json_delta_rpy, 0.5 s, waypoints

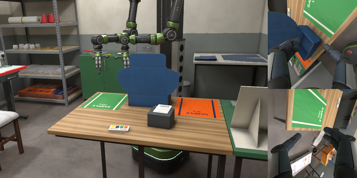R 562 -171 981, 46 54 -71, 45 54 71, 62, tips 0 -40 145, 12 39 146, -12 39 146. L 460 23 981, 46 54 -71, -45 -54 -71, 61, tips 0 40 145, 12 -39 146, -12 -39 146. Base. Camera 1620 1170 1344, -70 -65 -30, -68 74 -2

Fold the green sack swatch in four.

{"right": {"position": {"x": 6.4, "y": 2.1, "z": -168.4}, "rotation": {"roll": -7.0, "pitch": 6.0, "yaw": -0.4}, "thumb": {"thumb_x": 0.0, "thumb_y": -0.4, "thumb_z": -0.2}, "index": {"index_x": 0.0, "index_y": 0.4, "index_z": 0.0}, "middle": {"middle_x": 0.0, "middle_y": 0.4, "middle_z": 0.0}}, "left": {"position": {"x": 5.8, "y": 2.2, "z": -168.7}, "rotation": {"roll": -7.0, "pitch": 5.6, "yaw": -0.3}, "thumb": {"thumb_x": 0.0, "thumb_y": 0.2, "thumb_z": -0.2}, "index": {"index_x": 0.0, "index_y": -0.7, "index_z": 0.1}, "middle": {"middle_x": 0.0, "middle_y": -0.7, "middle_z": 0.1}}, "base": {"forward": 0.1, "left": -0.2, "turn_left": 0.0}}
